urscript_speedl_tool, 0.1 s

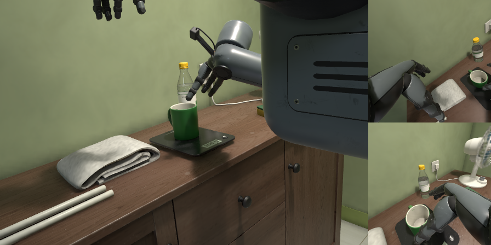R 14 185 875, -60 77 21, 33 -1 94, 96, tips 17 -13 122, 29 106 123, 6 107 125, -18 107 121. L -125 -41 734, 0 100 0, 66 0 -75, 96, tips 17 13 122, 29 -106 123, 6 -107 125, -18 -107 121. Camera 342, -3 30 95, 99 11 0

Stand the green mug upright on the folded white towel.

speedl(in_tool([-0.001, 0.002, 0.042, -0.01, 0.06, 0.05]), a=5) # right
rq_move(0) # right
set_thumb([0.000, 0.000, 0.000]) # right
set_index([0.000, 0.000, 0.000]) # right
set_middle([0.000, 0.000, 0.000]) # right
set_ring([0.000, 0.000, 0.000]) # right
speedl(in_tool([0.000, 0.000, 0.000, 0.00, 0.00, 0.00]), a=5) # left
rq_move(0) # left
set_thumb([0.000, 0.000, 0.000]) # left
set_index([0.000, 0.000, 0.000]) # left
set_middle([0.000, 0.000, 0.000]) # left
set_ring([0.000, 0.000, 0.000]) # left
